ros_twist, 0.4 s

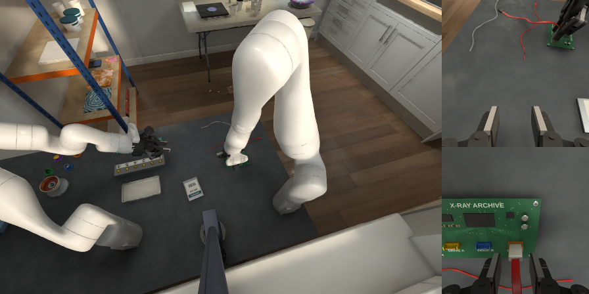R 325 -139 49, 28 2 -96, -6 100 0, 30. L 372 151 147, 20 -72 -67, -96 -27 1, 34. Camera -92 -14 812, 52 -11 -85, -20 -98 0

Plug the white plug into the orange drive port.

right_twist: {linear: {x: -0.011, y: 0.000, z: 0.036}, angular: {x: 0.00, y: 0.00, z: 0.00}}
right_gripper: {position: 0.030}
left_twist: {linear: {x: 0.000, y: 0.000, z: 0.000}, angular: {x: 0.00, y: 0.00, z: 0.00}}
left_gripper: {position: 0.034}
